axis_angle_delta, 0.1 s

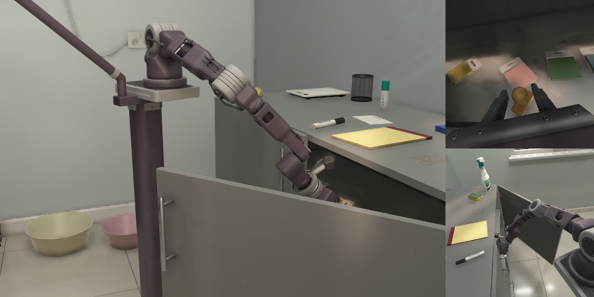R 544 280 634, 10 70 -70, 99 -14 0, 52. Camera 1317 -717 1168, -77 59 -26, 61 79 -1

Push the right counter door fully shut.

position: -0.1 -0.6 0.6
